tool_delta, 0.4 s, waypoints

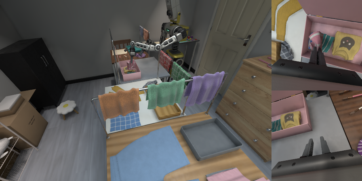R 30 654 1638, -63 77 -13, -20 0 98, 24. L -89 605 1281, -15 96 -25, -19 22 96, 3. Base. Camera 1583, -4 64 77, 100 6 0

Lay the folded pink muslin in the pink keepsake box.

L493481540518501503501 B500500500
